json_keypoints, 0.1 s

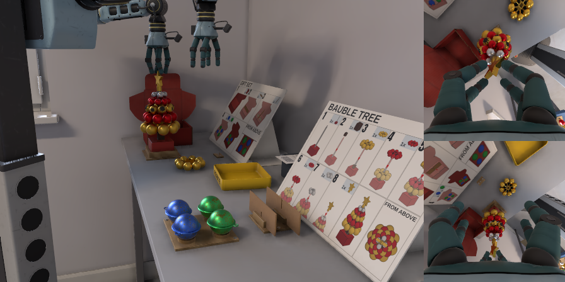R 497 -233 1112, 0 0 -100, -100 -9 0, 100, tips 19 -58 131, 19 58 131, -19 58 131, -19 -58 131. L 483 -40 1082, 0 0 -100, -97 -25 0, 22, tips 19 19 131, 19 -19 131, -19 -19 131, -19 19 131. Base. Camera -596 -904 1168, 83 49 -25, 51 -86 0
{"right": {"points": [496.8, -233.5, 1232.1, 556.4, -227.7, 1112.1, 437.3, -238.5, 1112.0], "thumb": [18.6, -58.1, 131.2], "index": [18.6, 57.7, 131.4], "middle": [-18.6, 57.6, 131.5], "ring": [-18.6, -57.6, 131.5]}, "left": {"points": [482.2, -40.6, 1201.9, 462.4, -45.4, 1081.8, 502.7, -35.0, 1082.0], "thumb": [19.0, 18.8, 130.6], "index": [18.6, -19.0, 131.1], "middle": [-18.6, -19.0, 131.1], "ring": [-18.6, 18.9, 131.0]}, "base": [0.0, 0.0, 0.000]}

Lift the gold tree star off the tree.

{"right": {"points": [496.7, -233.3, 1232.1, 556.4, -227.5, 1112.2, 437.2, -238.4, 1112.1], "thumb": [18.6, -58.1, 131.8], "index": [18.6, 58.1, 131.3], "middle": [-18.6, 58.0, 131.3], "ring": [-18.6, -58.0, 131.3]}, "left": {"points": [482.7, -40.7, 1191.9, 462.1, -35.5, 1072.0, 502.1, -45.8, 1071.9], "thumb": [19.0, 18.3, 130.7], "index": [18.6, -19.1, 131.0], "middle": [-18.6, -18.4, 131.0], "ring": [-18.6, 18.3, 131.4]}, "base": [0.0, 0.1, 0.000]}
